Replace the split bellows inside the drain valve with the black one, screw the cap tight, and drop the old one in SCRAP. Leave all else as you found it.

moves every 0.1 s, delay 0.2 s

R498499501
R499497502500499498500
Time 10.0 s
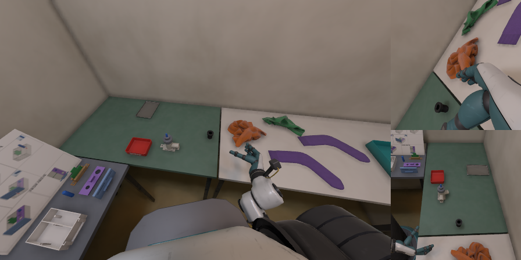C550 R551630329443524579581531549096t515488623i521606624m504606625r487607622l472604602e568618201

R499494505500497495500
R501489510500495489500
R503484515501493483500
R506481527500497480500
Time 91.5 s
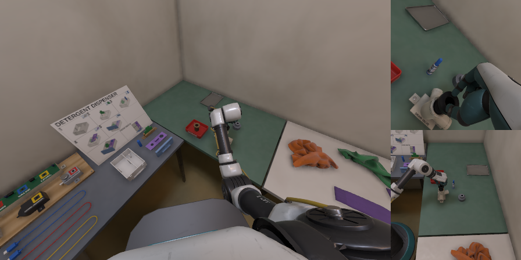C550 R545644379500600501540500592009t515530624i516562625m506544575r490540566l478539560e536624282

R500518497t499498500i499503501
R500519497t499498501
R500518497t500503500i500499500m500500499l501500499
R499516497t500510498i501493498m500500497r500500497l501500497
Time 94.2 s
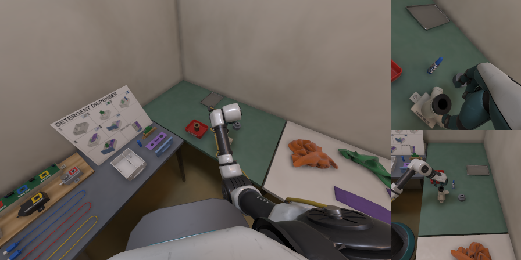C550 R545644378500600500539500592039t515510625i516585626m507543581r490540566l479539560e536624281

Rt500492498m503540508
Rm503518500
hold
hold
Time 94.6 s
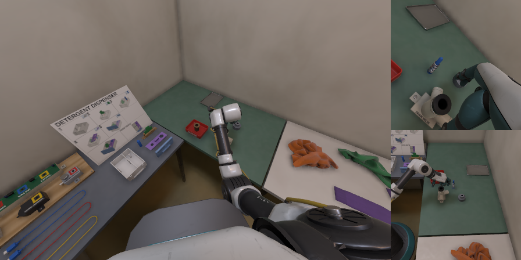C550 R545644378500600500539500592096t515488623i523601626m505601625r490540566l479539560e536624281

R499499503t500505501i500497500m500493500
R499500508t500511501i500491499m500488500
R498501516t500515501m500488500
R497503523t500513500i501495498m500488500
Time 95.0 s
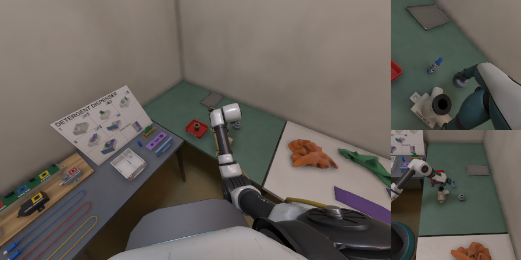C550 R545644379500600500539500592096t515489623i523600626m507605625r490540566l479539560e536624281

R497504530t500512500i501491499m500488500
R497505534t500513500i500487500m500488500
R496505536t500513500i500487500m500488500
R496505536t500511500i500488500m500488500
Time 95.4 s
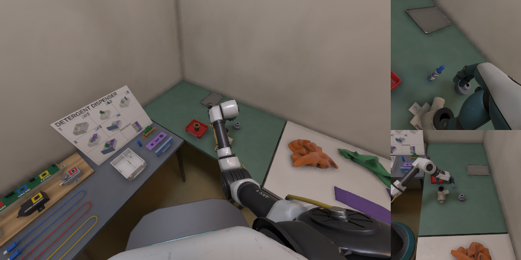C550 R544646388500600500539500592068t515506624i524590625m507588625r490540566l479539560e535620288

R496504533t500509500i500488500m500488500
R497503528t500508500i500495500m500495500
R498502520t500502500i500495500m500495500
R498500512t500503500
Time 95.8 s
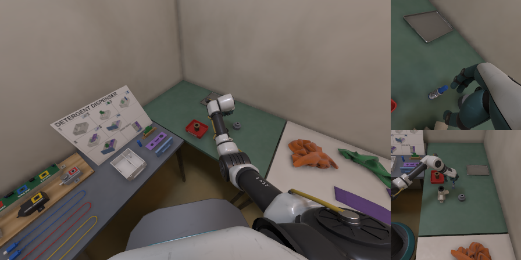C550 R543649402500600499539501592038t515520624i524573625m507573625r490540566l479539560e534610300

Ri500498500
R499498500t501509498i499495499m500495498r500501498l500500498
Rt500503499i500498499m500498499r499500500l500500499
Rt500499500i500501500m500501500r500500501l501500500
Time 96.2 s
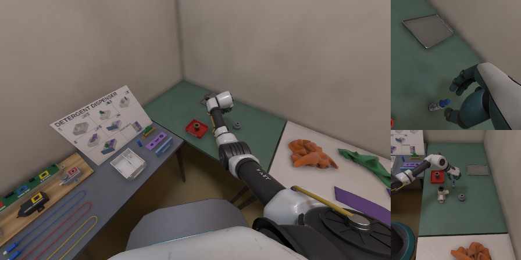C550 R543650408500600500539500592029t515524625i524568625m507568625r490540566l479539560e533603305

R499499499t499497501i500502501m500502501r500500501l500500501
hold
hold
R499500499t500503500i500499500m500499500
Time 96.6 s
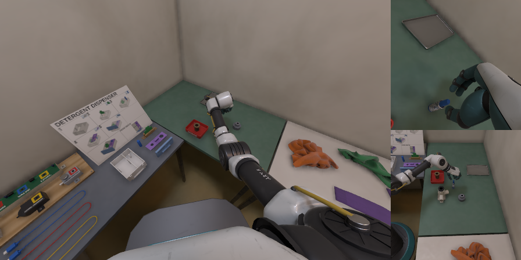C550 R543650408500600500539500592027t515526624i523568625m507568625r490540566l479539559e533604305

R499504499t500501500
R499509499
R499512499t500505500i500495500m500496500
R499513498m500496500
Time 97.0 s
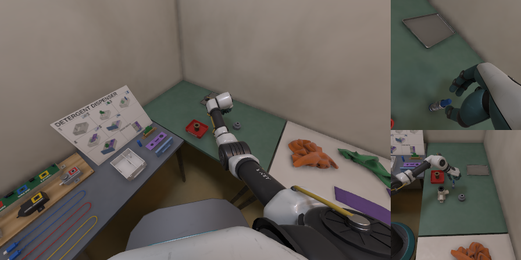C550 R543652408500600500540500592025t515528624i523567625m507567625r490540566l478539560e533603305

R499512498i500495500m500496500
R499508498t500504500i500495500m500495500
R499505499t500504500i500495500
Rt500504500i500494500m500495500
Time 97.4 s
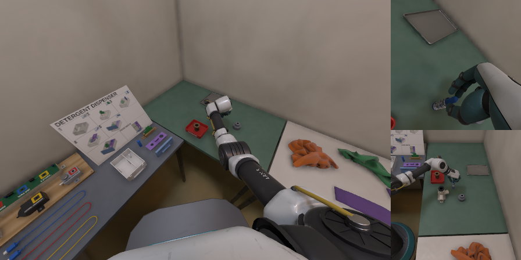C550 R543658408500600500539500592014t515533624i523561626m507562625r490540566l478539560e533603305

Rt500504500i500494500m500495500
Rt500504500i500494500m500495500
Rt500501500i500497500m500499500
Rt500506498i500498499m500498499r500500499l501500499
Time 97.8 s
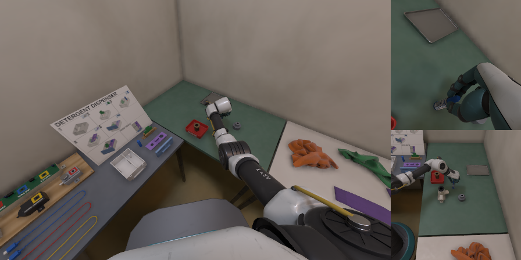C550 R543659408500600500539500592006t515535625i524555626m507558626r490540566l478539560e533603306

Rt501511496i499497498m499496497r500500497l501500497
Rt501512496
Rt501508497r500500497l501500497
Rr500500497l501500498
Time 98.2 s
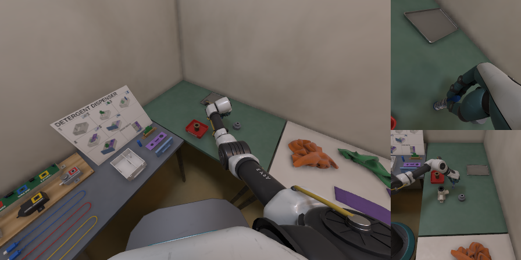C550 R543659408500600500539500592003t515538624i524553625m506558625r490540564l479539557e533603305

Rt500506498l500500498
Rr500500497l500500498
R500497498
Rr500501497l500501498
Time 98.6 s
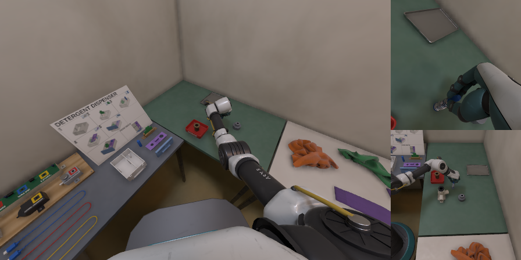C550 R543659408500600500539500592003t516538624i524553625m506558625r490540560l479539555e533603305

hold
hold
R499494499r499501498l500501498
R499490499
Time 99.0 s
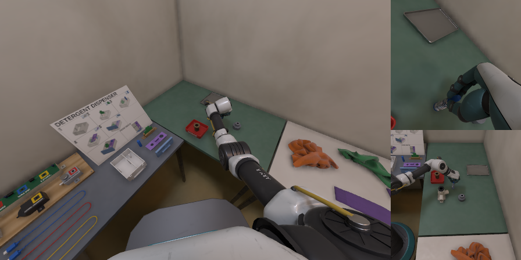C550 R543659408500600500539500592003t516538624i524553625m506558625r491541558l479540553e533603305

R499482497
R499475493501500499500t499507498r500502499l500501499
R500468485
R501464476501500499500
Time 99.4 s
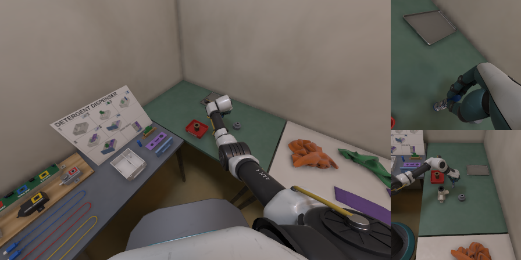C550 R543654408500600500540500592003t515538624i524553625m506558625r490542556l478541551e533604305

R502460468t500508498m500495498
R502460463501500500500t500509497m500494498
R502466461501500500500t500510496i499496498m500493497
R501474462
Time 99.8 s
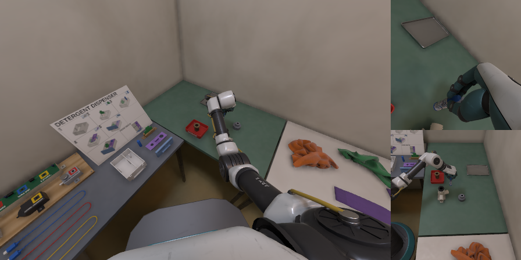C550 R543640398501600502540498592003t515538624i523553625m506558625r490543556l478542550e534611298

R501485463500500499500t500510497m500492497
R501494465500500499500i499496499
R501501473
R501501482500500500500
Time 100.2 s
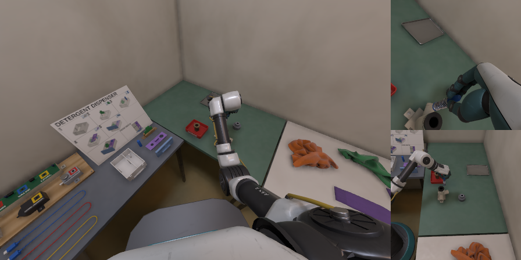C550 R544632382502600504539496592003t515538624i523553625m506557625r490543556l478542550e534620287

R500500491
hold
hold
hold
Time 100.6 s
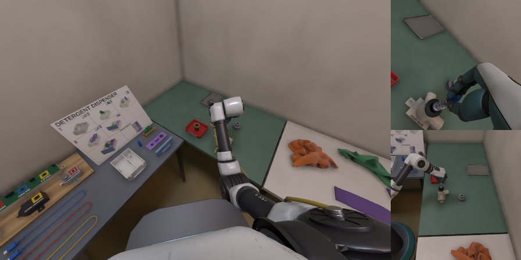C550 R545633378501600504539496592003t515538624i523553625m506557626r490543556l478542550e534623283

hold
R499499499
R499501499
R500504499
R500506499
R500507499
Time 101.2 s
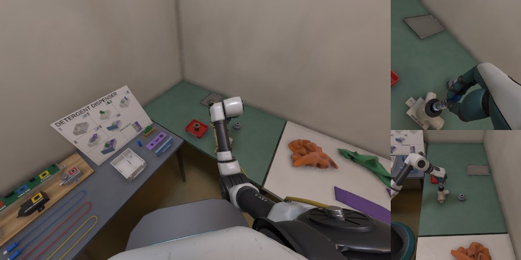C550 R545633378501600504539496592003t515538624i523553625m506557626r490543556l478542550e534623283

R499508498
R499507498
R499508498
hold
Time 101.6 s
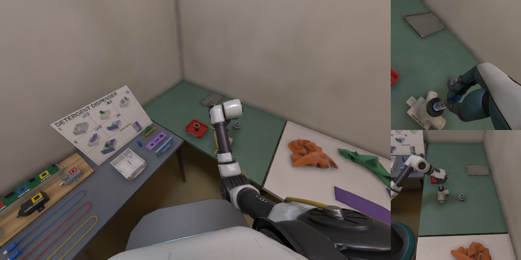C550 R545636378501600504540496592003t515538624i523553625m506557626r490543556l478542550e534624282

hold
R499502499
hold
Rt500511496i499497499m500492496
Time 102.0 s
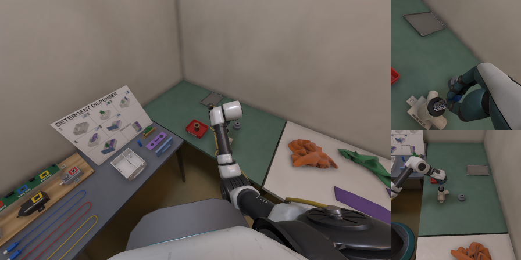C550 R545638378501600504540495592003t515538624i523553625m506557626r490543556l478542550e535624281

R499503498t500514495i499496498m499491495
R499506499m499490495
R499510499498500500500
R499513499497500501500
R498515499
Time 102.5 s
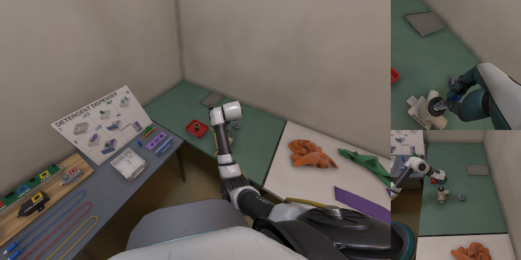C550 R545639378501600504540495592002t515538624i523553625m506557625r490543556l478542550e535624281

R498516499498500501500
R498517499
R499515499498500500500
R499513499
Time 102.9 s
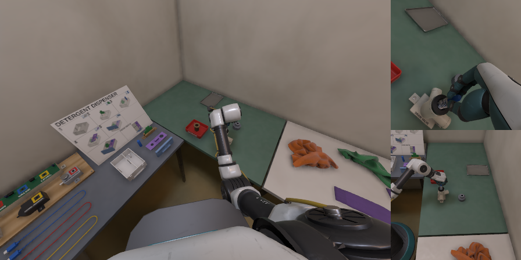C550 R545643378500600502540498592002t515538624i523553625m506557625r490543556l478542550e535624280

R499510499
R499507498
hold
hold
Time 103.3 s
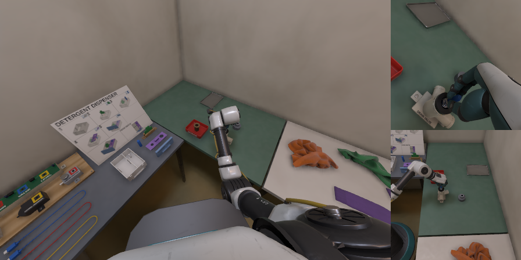C550 R545648379501600501540499592002t515538624i523552624m506557625r490543556l478542550e536625280

hold
R499500499
R499496498
R499496499
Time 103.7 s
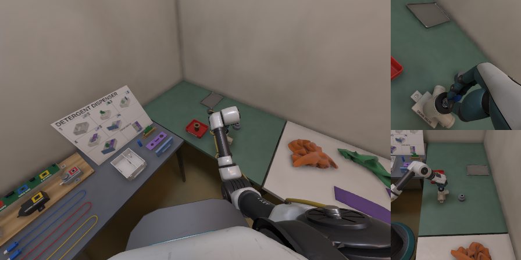C550 R545648378501600501540499592002t515538624i523552624m506557625r490543556l478542550e536625280

R498496499
R498496499
hold
hold
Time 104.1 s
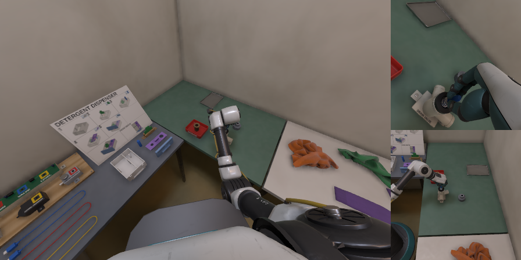C550 R545647378500600500540500592002t515538624i523552625m506557625r490543556l478542550e535625280

R499499499t500507498i500498500m500495498
R499500499t500501500i500501500m500499500
Rt500498500i500502500m500502500
Rt500496500i500504500m500504500
Rt500489500i501513500m500511500r500499502l500499501
Rt500478500i500525500m500525499r500496504l501498505
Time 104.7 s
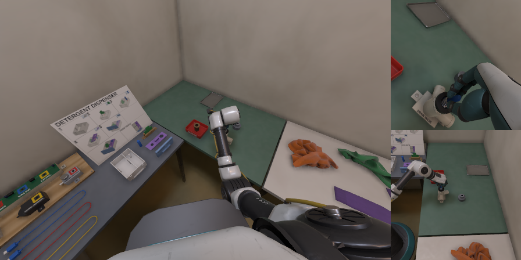C550 R545647378500600500540500592006t515536624i524555625m506560625r490543556l478542550e535625280

Rt500469500i500535500m500532499r500499505l500499504
Rt500475500m500523500r500499503l501498504
Rr500501505l500499504
Ri500504500m501502500l501499504
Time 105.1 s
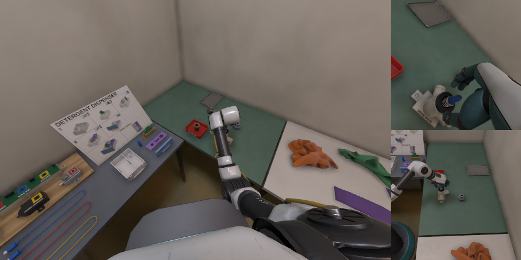C550 R545648378500600500540500592068t515507625i524589625m506590625r490541560l478540555e535625280

R499499499
R499497499r500500502
R499493499l500500501
R500487500r500499501
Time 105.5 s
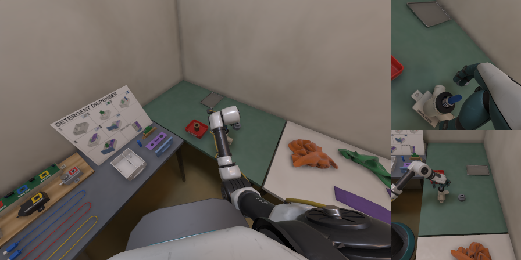C550 R545648378500600500540500592076t515501624i524593625m507592625r490541565l479539559e535625280

R501481501500499500500r500499501
R505478505500498500500
R512479511500496500500
R520486518500494500500
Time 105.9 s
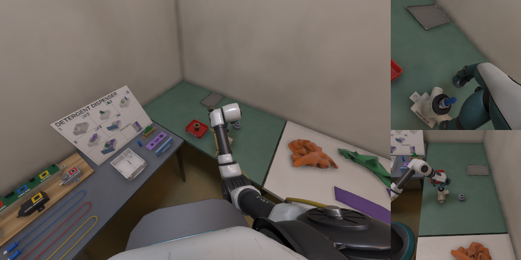C550 R546642379500600500538500592076t515501624i524593625m507592625r490540566l479539559e536623282

R527495524500491500500
R530506528501490500500
R530516529501489500500
R528524527500489500500
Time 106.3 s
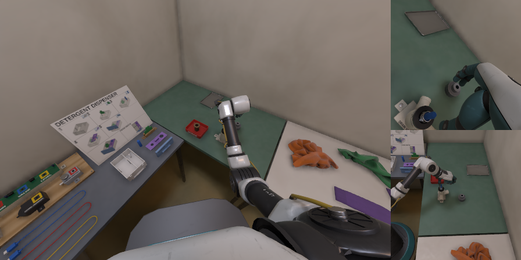C550 R554639387500600499530500596076t515501624i524593625m507592625r490540566l479539559e543620288

R528529526501488500500
R526530524501489500500
R523528521501490500500
R518522517501492500500
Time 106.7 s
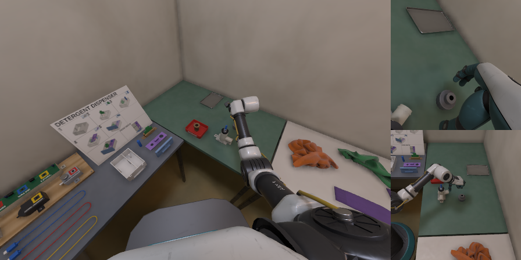C550 R567651399500600499513501599076t515502624i524593625m507592625r490540566l479539559e555612296

R512515512501495500500
R506508506501497500500
hold
hold
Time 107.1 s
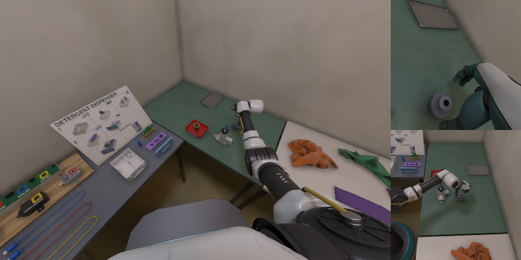C550 R572658404500600499505501600076t515502624i524593625m507592625r490540566l479539559e556607301

hold
hold
R499499499
hold
R499499499t500504500i500495500m500495500
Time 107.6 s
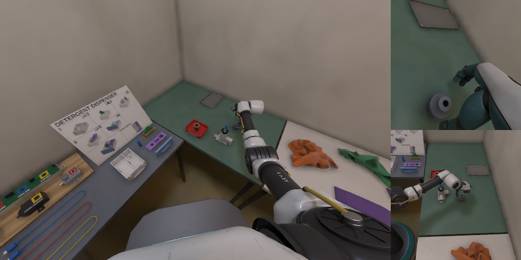C550 R573659405500600500504500600076t515501624i524593625m507592625r490540566l479539559e556606302

R499501499
R500506499t500501500i500499500m500499500
R501511499t500507500i500497500m500497500r500500499l500500499
R501514500t499500500i500499500m500499500r499500500l501500500
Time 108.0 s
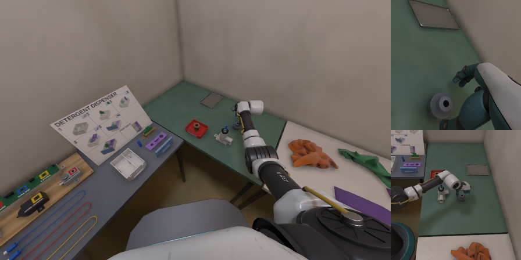C550 R573659405500600500504500600070t515504624i524589625m507589625r490540566l479539559e556606303

R500514500t500508500i499495500m500495500r500500499l500500499
R499512500t500499500i499500500m499500500r500500501l500500501
R499511498i500501500m500501500
R499510498
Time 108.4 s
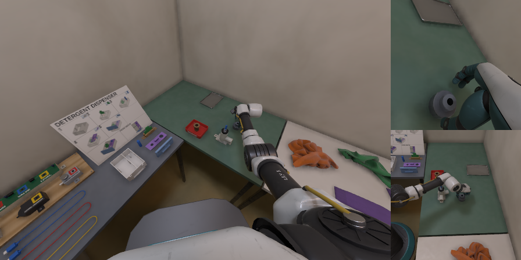C550 R573666405500600500504500600062t515509625i523586625m507586625r490540565l479539559e555603305

R499510498
R499509499
R499509499
R499507499t500511500i500488500m500488500
